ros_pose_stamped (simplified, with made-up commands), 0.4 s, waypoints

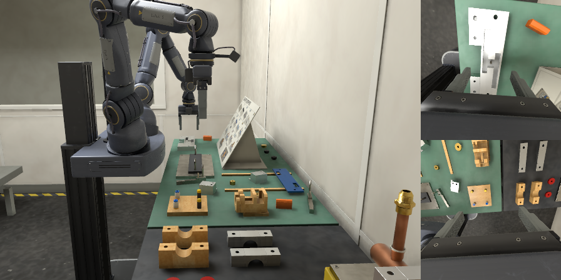R 333 -474 315, 0 0 -100, 0 -100 0, 110. L 278 375 96, 0 0 -100, 100 0 0, 80. Base. Camera 317 -1365 449, 4 97 -24, 100 -4 0
right_pose: {position: {x: 0.3331, y: -0.4739, z: 0.3149}, orientation: {x: -1.000, y: 0.000, z: 0.001, w: 0.000}}
right_gripper: {position: 0.1100}
left_pose: {position: {x: 0.2778, y: 0.3752, z: 0.0957}, orientation: {x: -0.708, y: -0.706, z: -0.001, w: 0.002}}
left_gripper: {position: 0.0797}
base: {forward: 0.0000, left: 0.0000, turn_left: 0.000}

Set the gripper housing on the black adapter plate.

right_pose: {position: {x: 0.3331, y: -0.4737, z: 0.3149}, orientation: {x: -1.000, y: 0.000, z: 0.001, w: 0.000}}
left_pose: {position: {x: 0.2777, y: 0.3733, z: 0.0165}, orientation: {x: -0.708, y: -0.706, z: -0.001, w: 0.002}}
base: {forward: 0.0003, left: -0.0002, turn_left: 0.000}
